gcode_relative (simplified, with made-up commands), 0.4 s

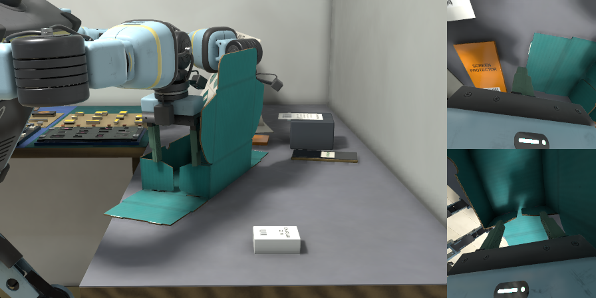R 480 -8 79, 3 7 -100, 98 -19 1, 75. L 546 367 38, 0 0 -100, -23 -97 0, 0. Base. Camera 799 -1056 383, -20 95 -26, 98 21 0

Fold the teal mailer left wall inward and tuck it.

T1 G91 G1 X0.0 Y0.0 Z0.0 A0.0 B0.0 C0.0 S75.8
T2 G91 G1 X2.5 Y4.9 Z-24.0 A0.0 B0.2 C1.6 S0.3
